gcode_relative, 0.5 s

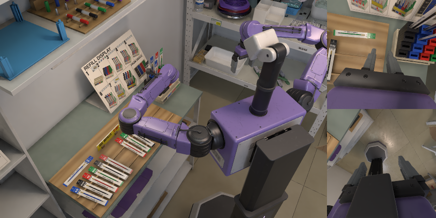R 383 -182 297, 0 0 -100, 0 -100 0, 94. L 567 221 130, 42 24 -87, 49 -87 0, 32. Base. Camera -520 662 1265, 62 -28 -73, -43 -90 -1

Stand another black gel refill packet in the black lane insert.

T2 G91 G1 X-76.3 Y80.4 Z-33.1 A-14.5 B24.5 C-4.1 S32.2
